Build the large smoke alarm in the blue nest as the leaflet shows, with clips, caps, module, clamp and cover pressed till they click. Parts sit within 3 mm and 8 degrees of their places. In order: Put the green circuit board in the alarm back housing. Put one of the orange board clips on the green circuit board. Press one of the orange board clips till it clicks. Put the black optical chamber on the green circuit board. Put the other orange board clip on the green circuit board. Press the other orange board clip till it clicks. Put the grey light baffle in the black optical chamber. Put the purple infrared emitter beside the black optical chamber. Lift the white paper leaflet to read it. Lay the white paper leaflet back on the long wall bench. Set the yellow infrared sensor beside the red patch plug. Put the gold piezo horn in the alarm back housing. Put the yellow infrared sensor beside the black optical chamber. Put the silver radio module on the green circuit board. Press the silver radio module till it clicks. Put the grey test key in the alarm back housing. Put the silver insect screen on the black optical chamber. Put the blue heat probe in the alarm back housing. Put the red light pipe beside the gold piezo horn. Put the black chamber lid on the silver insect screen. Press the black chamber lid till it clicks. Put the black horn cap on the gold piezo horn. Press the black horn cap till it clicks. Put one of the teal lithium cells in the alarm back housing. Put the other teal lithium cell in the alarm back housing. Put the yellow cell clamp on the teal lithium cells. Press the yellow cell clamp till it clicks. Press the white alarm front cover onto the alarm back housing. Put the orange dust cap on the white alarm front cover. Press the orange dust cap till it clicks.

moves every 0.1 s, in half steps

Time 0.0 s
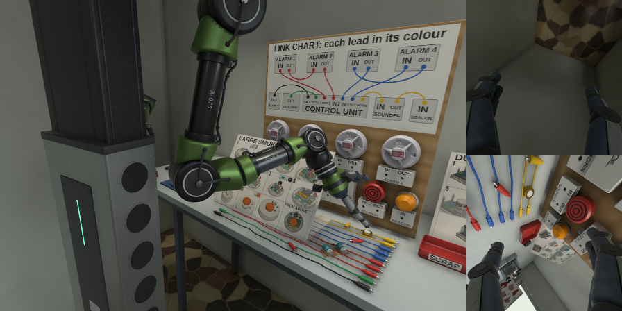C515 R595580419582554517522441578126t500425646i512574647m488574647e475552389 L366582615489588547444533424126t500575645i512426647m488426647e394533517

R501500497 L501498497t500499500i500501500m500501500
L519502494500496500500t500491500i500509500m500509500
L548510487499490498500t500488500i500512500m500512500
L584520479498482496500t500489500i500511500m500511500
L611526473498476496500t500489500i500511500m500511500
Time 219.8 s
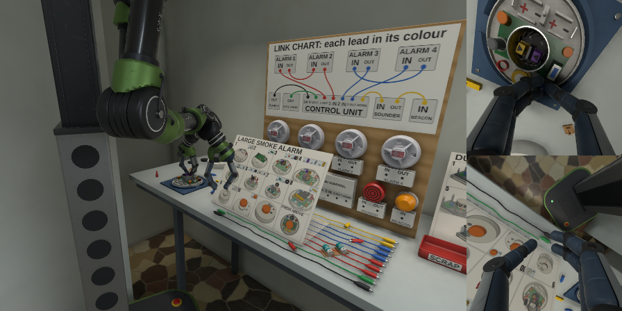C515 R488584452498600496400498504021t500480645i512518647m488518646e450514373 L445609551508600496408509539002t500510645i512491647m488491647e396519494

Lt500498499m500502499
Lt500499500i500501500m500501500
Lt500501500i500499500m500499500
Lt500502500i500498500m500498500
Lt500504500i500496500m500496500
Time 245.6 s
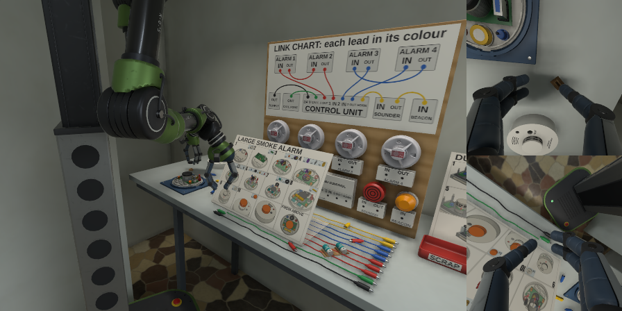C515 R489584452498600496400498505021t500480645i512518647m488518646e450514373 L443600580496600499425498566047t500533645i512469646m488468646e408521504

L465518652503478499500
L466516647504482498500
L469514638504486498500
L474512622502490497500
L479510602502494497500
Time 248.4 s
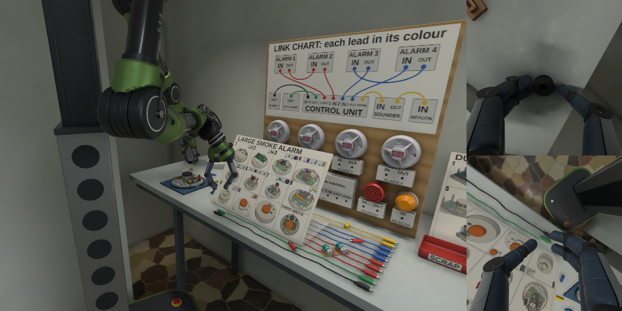C515 R488584452498600496400498505021t500480645i512518647m488518646e450514373 L435614620500600501416500554040t500529645i512473647m488472647e423511543

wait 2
L499504497t500495500i500504500m500505500
hold
L498506499
Lt500495500i500504500m500505500
Lt500495500i500504500m500505500
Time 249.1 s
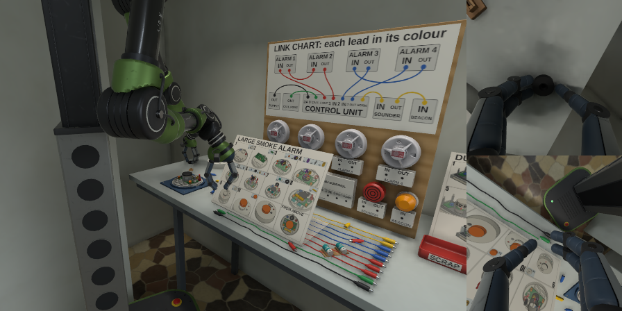C515 R488584452498600496400498504021t500480645i512518647m488518646e450514373 L435614621500600501416499554033t500526646i512475646m488477646e423511543

Lt500495500i500504500
Lt500495500i500504500
L499504495t500497499i500501500m500501500
L499500495t500496498i500502499m500502499
L499496495t500495498i500503499m500503499
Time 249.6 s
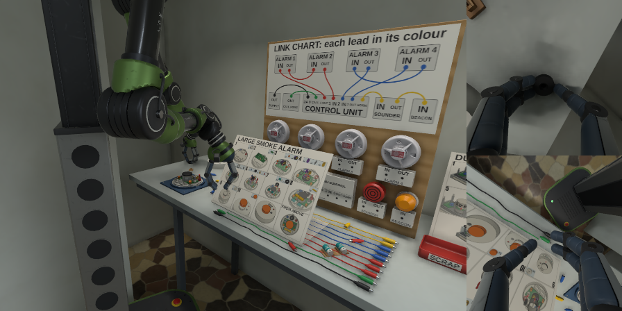C515 R488584452498600496400498504021t500480645i512518647m488518646e450514373 L434614621500600501416499554027t500523645i512478646m488480646e423511543

L500484496
L499472497t500497500
L499458497
L498454496
L498466496
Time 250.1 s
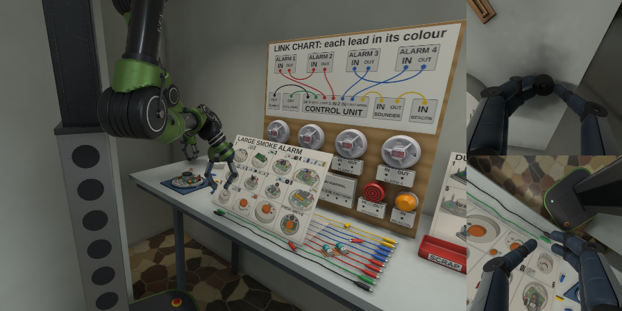C515 R488584452498600496400498505021t500480645i512518647m488518646e450514373 L434608620500600501416500554027t500523645i512478646m488480646e422514538

hold
hold
L500498500
hold
hold
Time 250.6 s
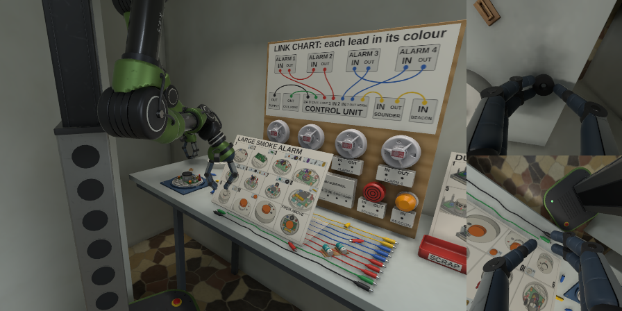C515 R489584452498600495400498505021t500480645i512518647m488518646e450514373 L435606621500600501416500554027t500523646i512478646m488480646e421514537

hold
L498498496
hold
hold
hold
L490466497500496500500
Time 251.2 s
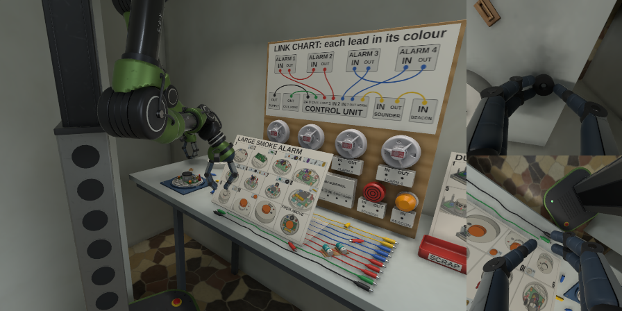C515 R489584452498600495400498504021t500480645i512518647m488518646e450514373 L434606620500600500416500554027t500523646i512478646m488480646e421514537

L477438496500494500500
L440426492500484500500
L403436486500474500500
L376446484498466499500
L375460483498466499500t500496499
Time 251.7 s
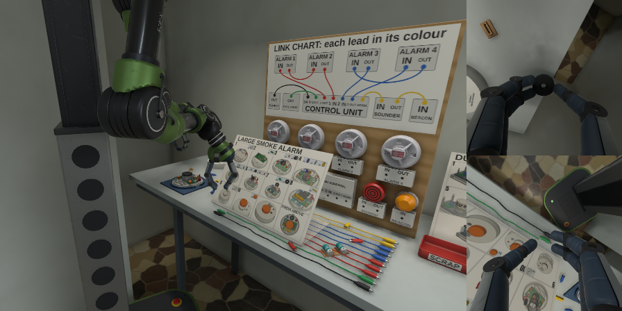C515 R488584452498600496400498504021t500480645i512518647m488518646e450514373 L417592618501600500408500540027t500523646i512478646m488480646e415517530

L403498486499474502500
L441536490499484502500
L473542495
L489524498
hold
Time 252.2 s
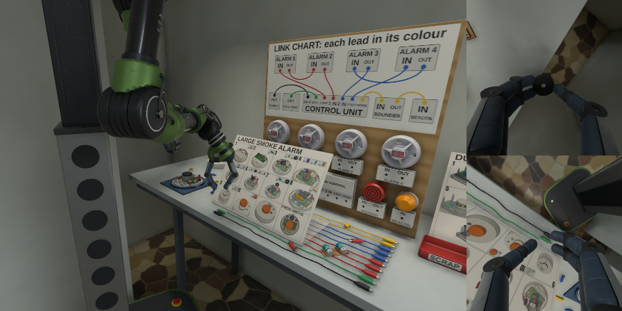C515 R488584452498600496400498505021t500480645i512518647m488518646e450514373 L407597617500600500405500531026t500523645i512478646m488480646e412517529

L499500497
hold
hold
B502495500
B505487500
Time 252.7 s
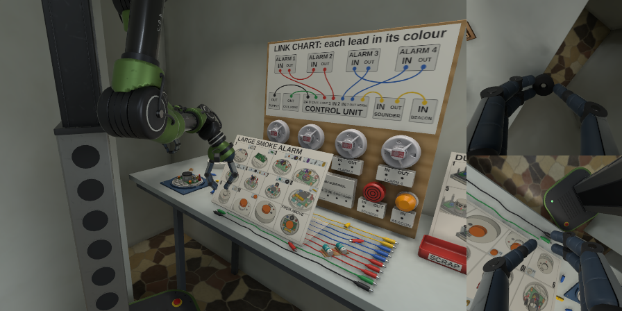C515 R489584451498600495400498505021t500480645i512518647m488518646e451514372 L407597616500600499405500531026t500523645i512478646m488480646e413517529

B508477500
B511468499
B514460499
B517453500
B520447500
